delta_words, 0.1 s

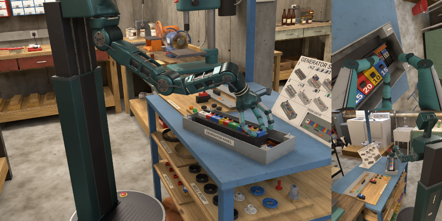R 327 493 1105, 35 80 -48, -45 -31 -84, 51, tips 0 -30 152, 35 20 153, -27 16 153. Base. Camera 576, -2 34 94, 100 6 0

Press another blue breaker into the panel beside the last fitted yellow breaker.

R left 1 down 19 away 1 tipaway 1 tipleft 1 close 15t500501500i500499500m506497499 B500500500
